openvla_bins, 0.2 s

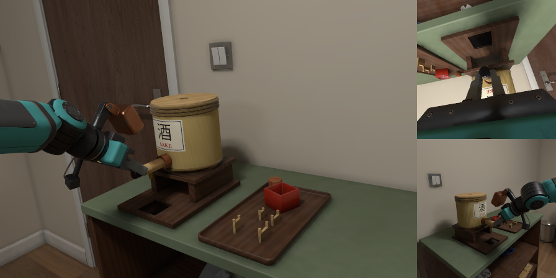R -167 70 830, 53 42 74, -78 -10 61, 20. Camera 412, -9 -96 -27

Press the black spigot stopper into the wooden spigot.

128 128 128 128 128 128 91
